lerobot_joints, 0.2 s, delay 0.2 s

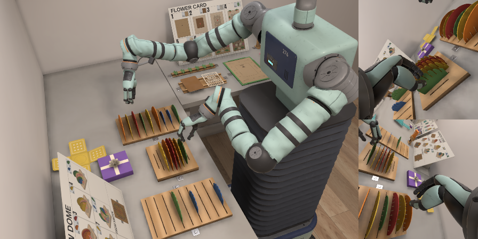R joints 49 32 -8 77 95 -106 -3, 583 -218 172, 0 -1 -100, 54 84 -1, 16, tips 12 25 105, 17 54 105, 4 54 105. L joints 55 19 -72 110 47 -128 130, 434 -13 95, 25 9 -97, -97 -1 -25, 12, tips 12 -27 104, 17 -52 105, 4 -52 106. Torso joints 282. Base. Camera 721 828 972, -22 -72 -66, -94 33 -4
{"right_j1.pos": 49.2, "right_j2.pos": 32.0, "right_j3.pos": -8.0, "right_j4.pos": 77.2, "right_j5.pos": 95.0, "right_j6.pos": -106.5, "right_j7.pos": -3.1, "right_grip.pos": 20, "right_thumb_x.pos": 12.5, "right_thumb_y.pos": 25.1, "right_thumb_z.pos": 104.8, "right_index_x.pos": 17.3, "right_index_y.pos": 53.9, "right_index_z.pos": 105.1, "right_middle_x.pos": 3.7, "right_middle_y.pos": 53.7, "right_middle_z.pos": 104.8, "left_j1.pos": 55.4, "left_j2.pos": 19.3, "left_j3.pos": -72.0, "left_j4.pos": 109.7, "left_j5.pos": 47.2, "left_j6.pos": -128.4, "left_j7.pos": 130.0, "left_grip.pos": 15, "left_thumb_x.pos": 12.2, "left_thumb_y.pos": -27.2, "left_thumb_z.pos": 103.9, "left_index_x.pos": 17.2, "left_index_y.pos": -51.6, "left_index_z.pos": 105.2, "left_middle_x.pos": 3.9, "left_middle_y.pos": -52.3, "left_middle_z.pos": 105.6, "t1.pos": 281.6, "forward.pos": 0.0, "left.pos": 0.0, "turn_left.pos": 0.0}

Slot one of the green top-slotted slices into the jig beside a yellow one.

{"right_j1.pos": 49.2, "right_j2.pos": 32.0, "right_j3.pos": -8.0, "right_j4.pos": 77.2, "right_j5.pos": 95.0, "right_j6.pos": -106.5, "right_j7.pos": -3.1, "right_grip.pos": 21, "right_thumb_x.pos": 12.4, "right_thumb_y.pos": 24.8, "right_thumb_z.pos": 104.8, "right_index_x.pos": 17.3, "right_index_y.pos": 53.8, "right_index_z.pos": 105.1, "right_middle_x.pos": 3.7, "right_middle_y.pos": 53.1, "right_middle_z.pos": 104.8, "left_j1.pos": 56.3, "left_j2.pos": 19.6, "left_j3.pos": -71.8, "left_j4.pos": 108.7, "left_j5.pos": 47.0, "left_j6.pos": -126.7, "left_j7.pos": 128.9, "left_grip.pos": 16, "left_thumb_x.pos": 12.2, "left_thumb_y.pos": -27.7, "left_thumb_z.pos": 104.0, "left_index_x.pos": 17.2, "left_index_y.pos": -51.7, "left_index_z.pos": 105.2, "left_middle_x.pos": 3.9, "left_middle_y.pos": -52.2, "left_middle_z.pos": 105.6, "t1.pos": 281.6, "forward.pos": 0.2, "left.pos": -0.1, "turn_left.pos": 0.0}
